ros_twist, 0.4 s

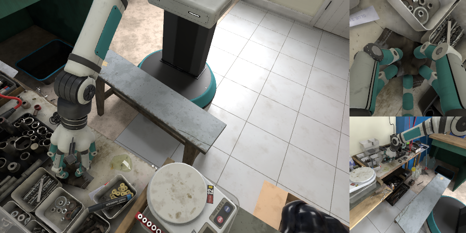R 881 137 666, 49 8 -87, -11 -98 -15, 38, tips 0 -26 147, 28 -9 147, 16 22 147, -15 22 147, -24 -8 147. Camera 924 451 1259, -51 -22 -83, -52 85 9

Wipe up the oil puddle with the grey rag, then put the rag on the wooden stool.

twist: {linear: {x: 0.001, y: -0.001, z: -0.008}, angular: {x: 0.00, y: 0.00, z: 0.00}}
gripper: {position: 0.014}
thumb: {thumb_x: 0.000, thumb_y: 0.022, thumb_z: -0.002}
index: {index_x: -0.022, index_y: 0.007, index_z: -0.001}
middle: {middle_x: -0.012, middle_y: -0.014, middle_z: -0.001}
ring: {ring_x: 0.010, ring_y: -0.016, ring_z: -0.001}
little: {little_x: 0.020, little_y: 0.006, little_z: -0.001}
